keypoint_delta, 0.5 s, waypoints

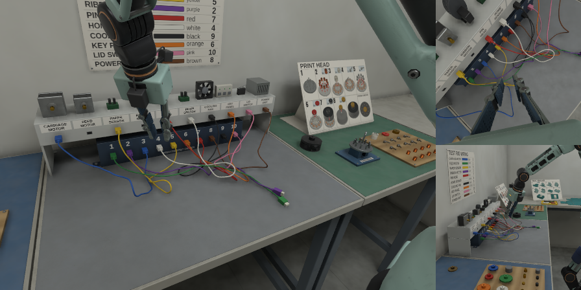R -129 290 575, 6 92 40, 98 1 -18, 26. Base. Camera 1263, 3 49 87, 100 -6 0

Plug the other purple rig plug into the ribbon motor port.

R565496496566505490536504438 B500500500
